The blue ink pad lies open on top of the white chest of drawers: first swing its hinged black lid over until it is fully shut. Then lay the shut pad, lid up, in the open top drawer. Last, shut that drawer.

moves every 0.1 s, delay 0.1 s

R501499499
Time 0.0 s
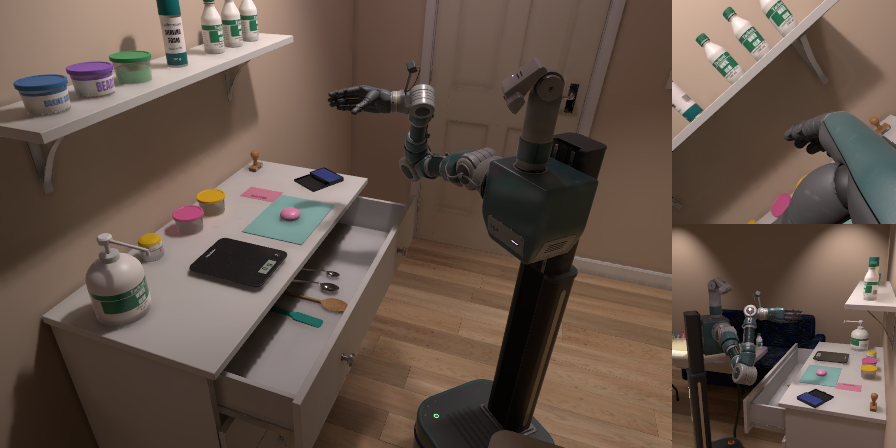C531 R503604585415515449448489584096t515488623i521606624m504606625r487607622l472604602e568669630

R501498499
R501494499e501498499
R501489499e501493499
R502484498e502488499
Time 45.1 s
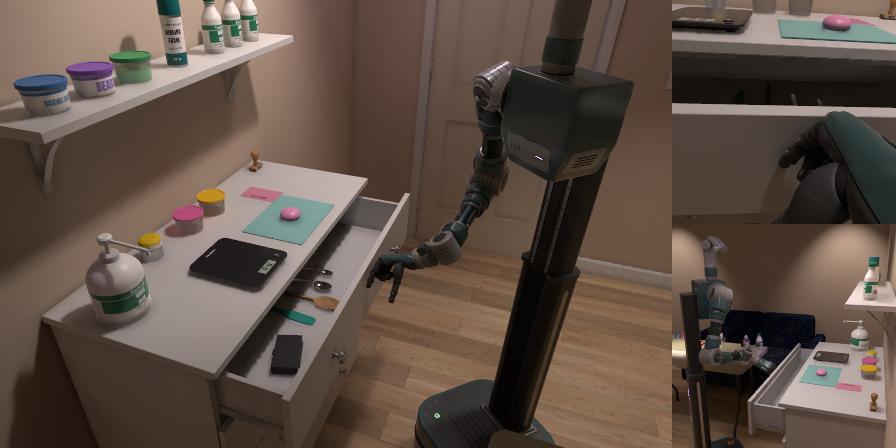C531 R525716522451581467427483566050t515493624i514574629m506543574r490540566l479539560e612662587

R450499518i505544488
R453497518i505539487
R455496519i505535488
R460495517
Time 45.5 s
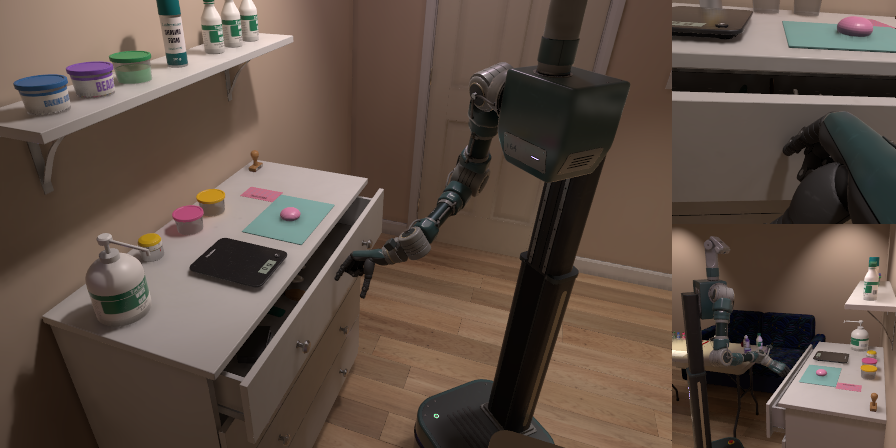C531 R506717528453581466426484565058t515493624i515590628m506543574r490540566l479539560e600663589

R467495514i505532488
R478495509
R488495506i505531488
Ri504529488
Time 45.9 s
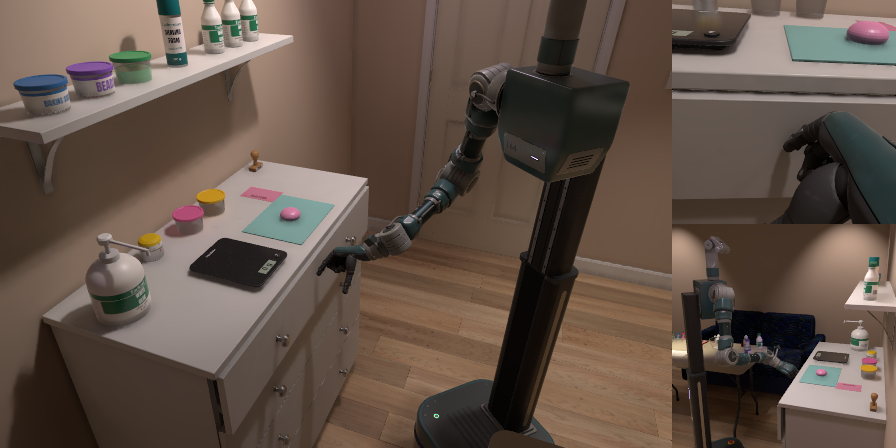C531 R495717533453581466426484565060t515493624i516595627m506543574r490540566l479539560e593662590

hold
hold
R491497504i502527488
R489497505
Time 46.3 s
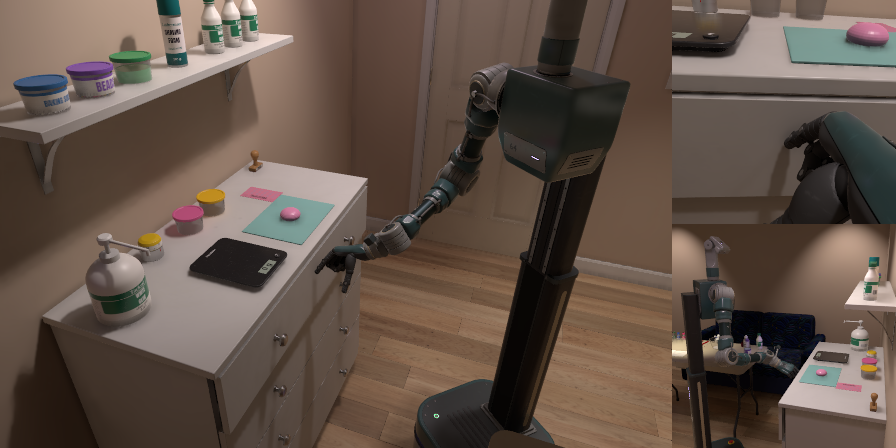C531 R495717533453581466426484565062t515493624i517598626m506543574r490540566l479539560e593662590

R487497506
R487497506i502526489e490497504
R487497506i501525489e491497504
R489496506
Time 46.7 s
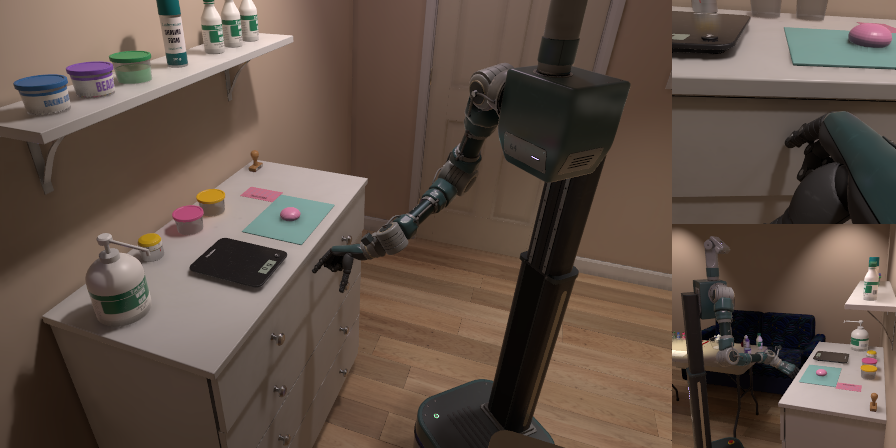C531 R493717533452581466426484565063t515493624i516599626m506543574r490540566l479539560e591662591

R490496506
R489497506
R487498506i502526489
R486498507
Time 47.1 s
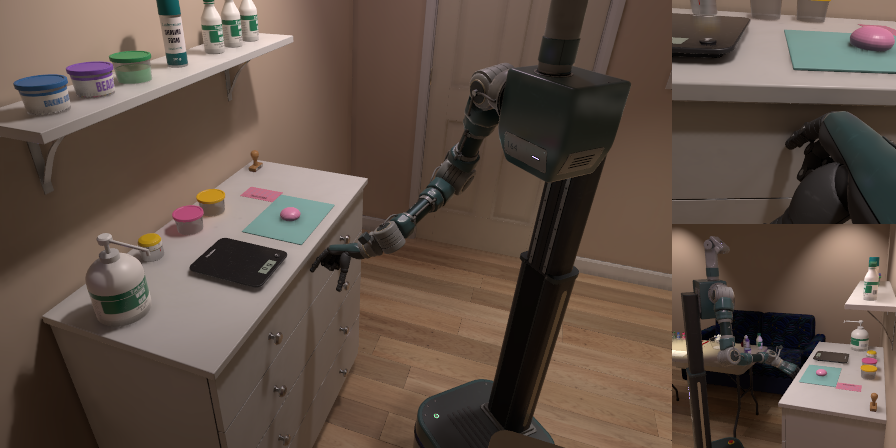C531 R492717534452581466426484565061t515493624i515597626m506543574r490540566l479539560e590661591

R500501499500500500500i503530488
R501502498i503532487
Ri502529487
hold
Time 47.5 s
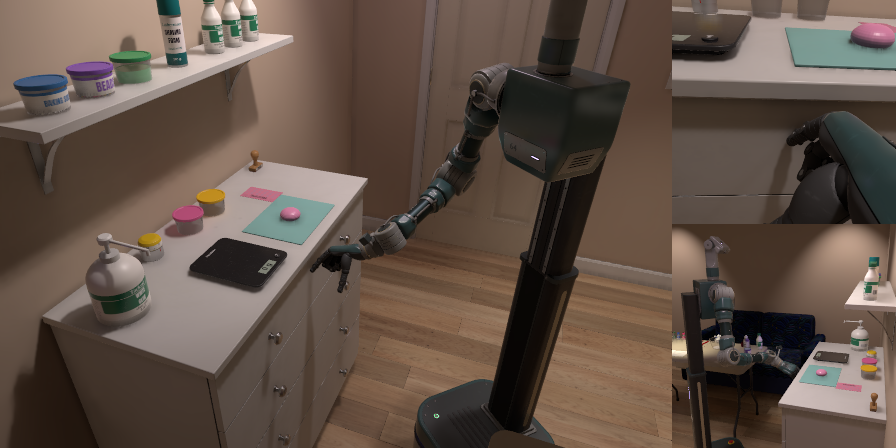C531 R492717533452581465426484565064t515493624i515602625m506543574r490540566l479539560e591662590

Ri502524489
R494498504
R497498503i501522489
R508498498i501522490
R521497493i501519491
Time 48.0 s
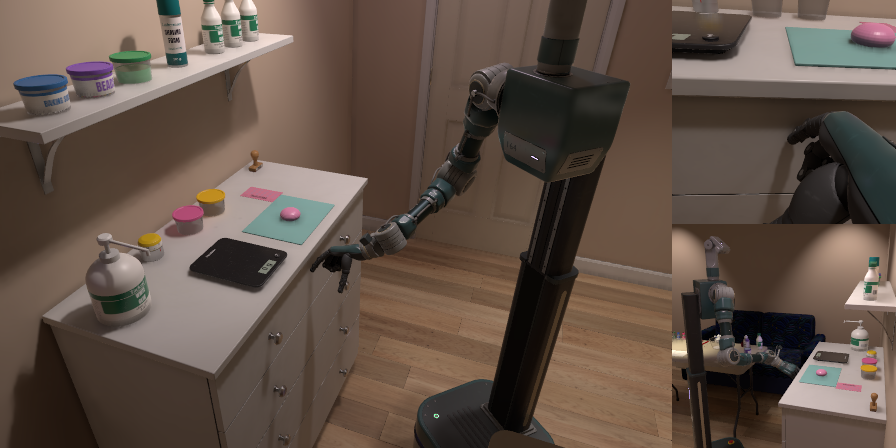C531 R493717533453581465426484565066t515493625i516605623m506543574r490540566l479539560e591662590

R533493488i501511495e520500501
R540488483i500493504e523499502
R539480483i499482509
R534476485i498481508
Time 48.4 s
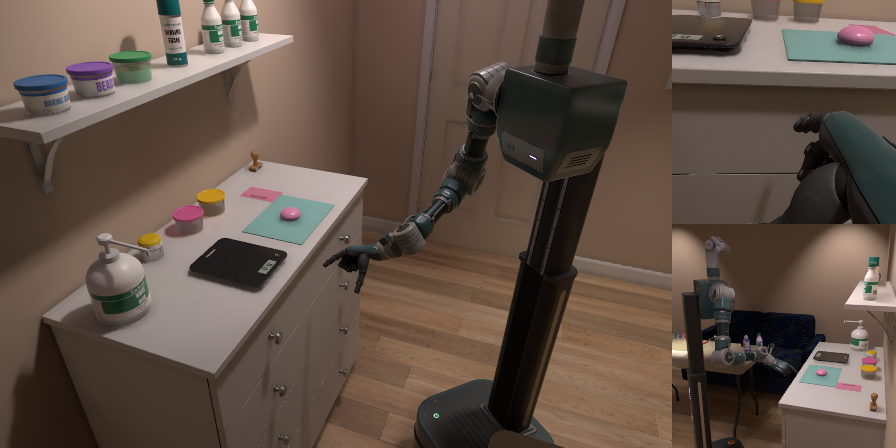C531 R507713528452581466426484565071t515493625i516617619m506543574r490540566l479539560e599662591

R526477489
R517483492
R508491496
Ri500499500
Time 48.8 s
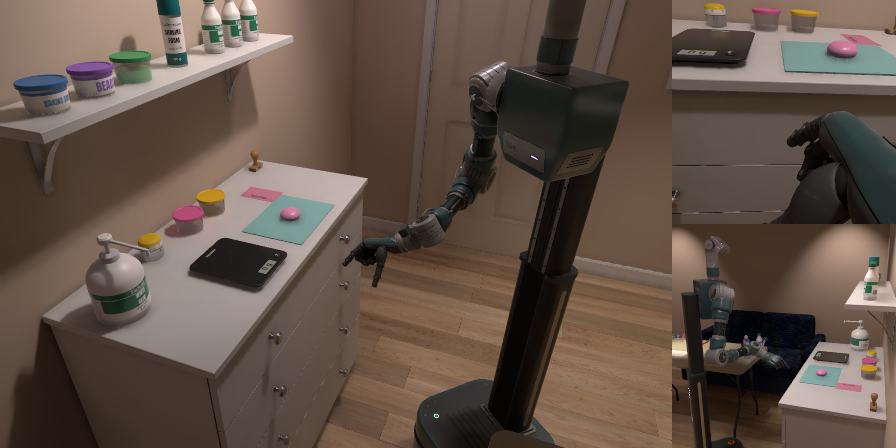C531 R516705524452581466426484565063t515493625i515601625m506543574r490540566l479539560e607661591

hold
hold
hold
hold
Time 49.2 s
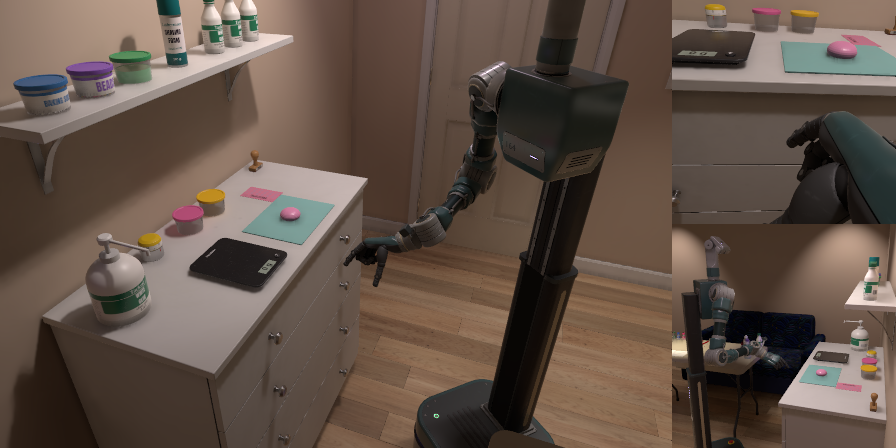C531 R516704524452581466426484565063t515493624i515600625m506543574r490540566l479539560e607661591

hold
hold
hold
hold
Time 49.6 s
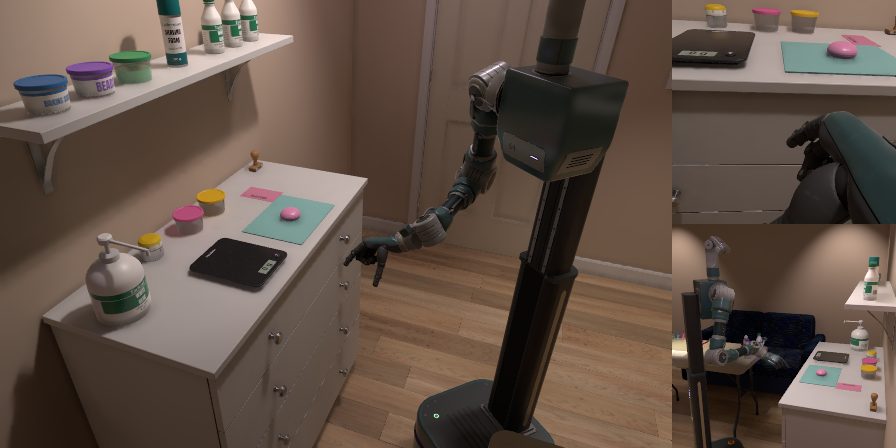C531 R516704524452581466426484565063t515493624i515600625m506543574r490540566l479539560e607661591

done
